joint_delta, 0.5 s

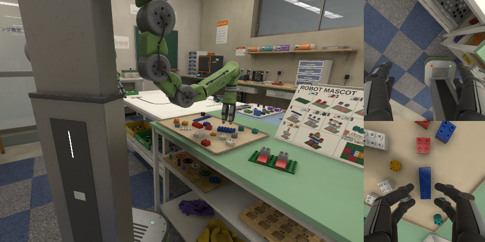R joints 43 -4 40 79 113 155 79, 376 -477 73, -1 -1 -100, 99 -14 -1, 42, tips 18 -29 147, 18 29 146, -18 29 146, -18 -28 146. L joints 6 -45 92 70 69 -158 153, 397 230 156, 0 0 -100, 0 -100 0, 126, tips 18 74 147, 18 -74 147, -18 -74 147, -18 74 147. Torso joints 664. Base. Camera -630 -495 369, 92 25 -30, 27 -96 1

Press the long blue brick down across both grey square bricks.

R499517443523547457537499t500500500i500500500m500500500r500501499 L500500500499500500500500 B500500500
